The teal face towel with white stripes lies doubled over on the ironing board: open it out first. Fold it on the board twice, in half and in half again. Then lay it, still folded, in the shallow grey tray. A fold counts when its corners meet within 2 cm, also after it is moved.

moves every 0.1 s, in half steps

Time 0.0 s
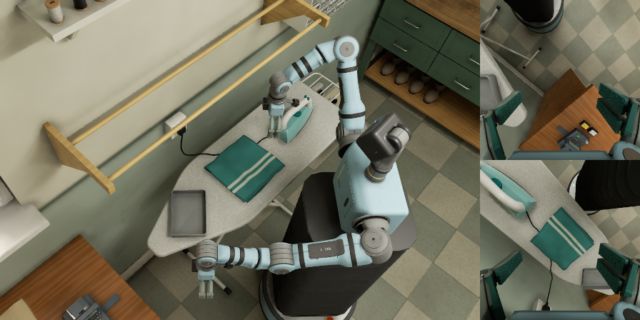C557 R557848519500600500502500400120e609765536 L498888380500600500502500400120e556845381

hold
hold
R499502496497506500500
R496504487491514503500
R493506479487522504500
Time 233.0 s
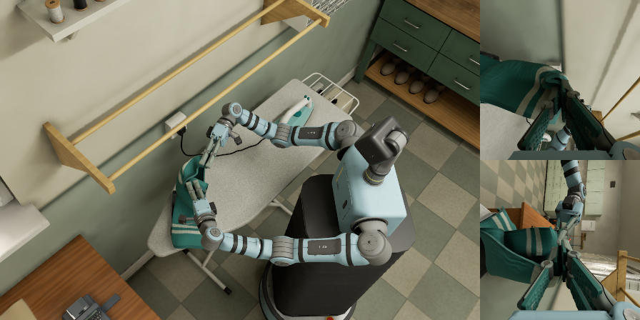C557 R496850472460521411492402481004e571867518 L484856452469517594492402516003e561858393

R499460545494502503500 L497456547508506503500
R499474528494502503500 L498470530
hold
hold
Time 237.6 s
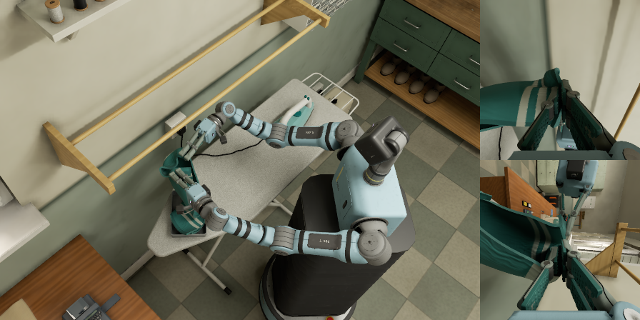C557 R478844477440518422491402485004e565862514 L470845456440514578491401511003e562855401

hold
hold
hold
hold
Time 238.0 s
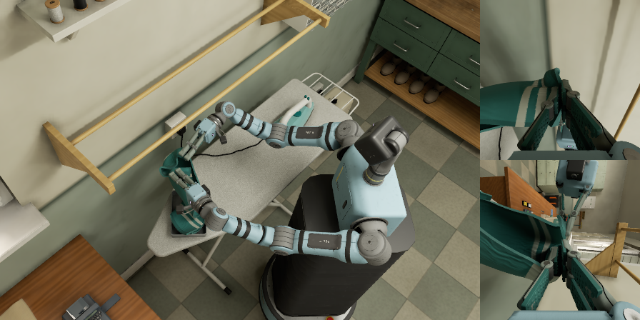C557 R478844477440518422491402485004e565862514 L470845456440514578491401511003e562855401

hold
hold
hold
R501496499 L501496499
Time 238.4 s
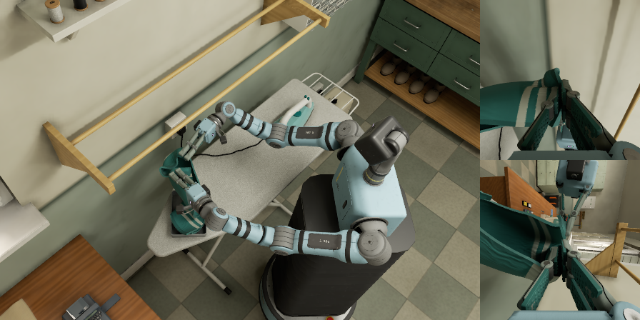C557 R478844477440518422491402485004e565862514 L470845456440514578491401511003e562855401

R502478490497500503500 L502478490504500502500
R502460479493500504500 L502460482506500503500
R502450473491498505500 L503450477506500506500
R501450472491498505500 L503448477506500506500
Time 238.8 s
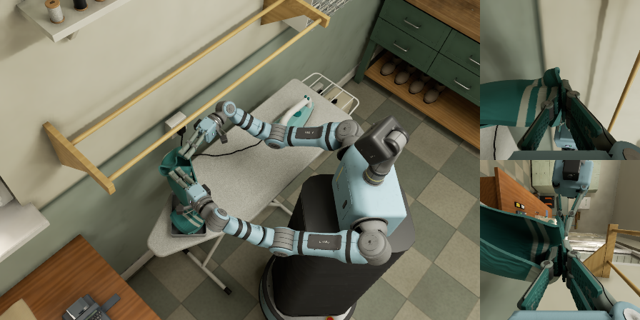C557 R478838474440513421493401488004e564861512 L471839453439511579492401508003e561855400

R501448472491498505500 L503446477507500507500
R501448472491500505500 L503448477507502504500
R504452472491500505500 L503450475507502504500
R502452470491498505500 L503448475506500506500
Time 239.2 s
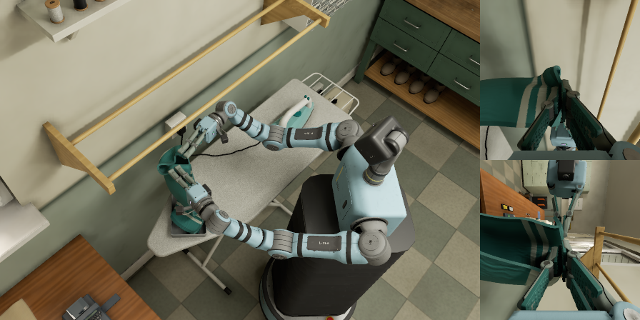C557 R478826467440506420497400495004e561858509 L471827447440506580496400504003e559852396

R502450470491498505500 L504450472
R502454470493500504500 L503454475503500503500
R502470482 L503470483
R502490493499500501500 L502488493
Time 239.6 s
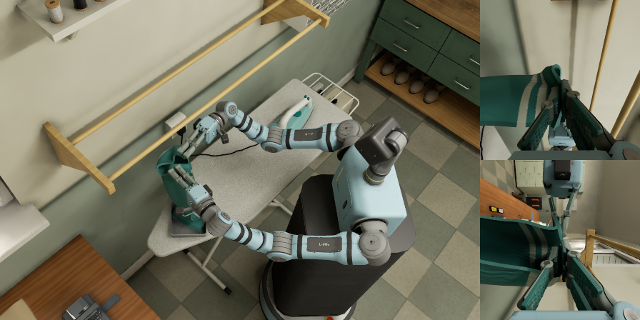C557 R478819462440502420499400498004e559856505 L472819443439504580498400503003e557849393

hold
hold
hold
hold
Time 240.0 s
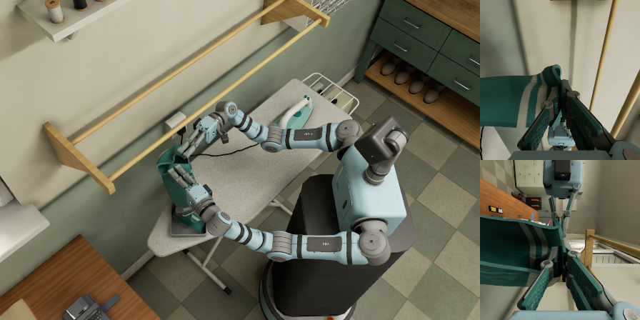C557 R478819463440501420499400499004e559856505 L472819443439504580498400503003e557849393

hold
L501500501
hold
hold
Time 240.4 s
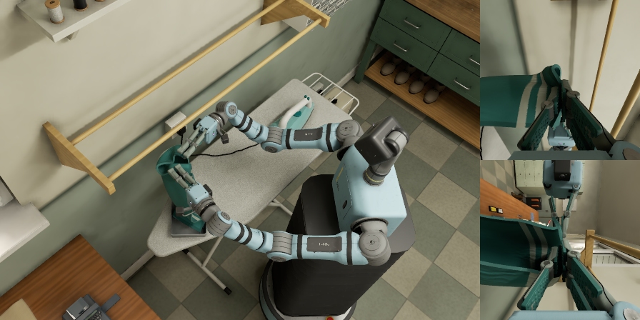C557 R478819462440501420499400499004e559856505 L472819443439504579498400503003e557849393

hold
L501498499
L501498499
hold
hold
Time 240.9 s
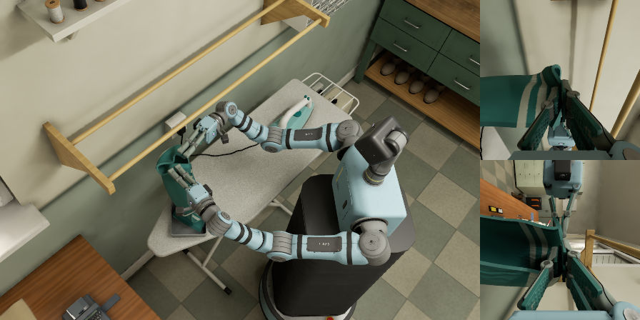C557 R478819462440501420499400499004e559856505 L472819443439504579498400503003e557849393

hold
hold
R502484493497498503500 L502484493501500501500
R502468484493498504500 L503468486503500503500
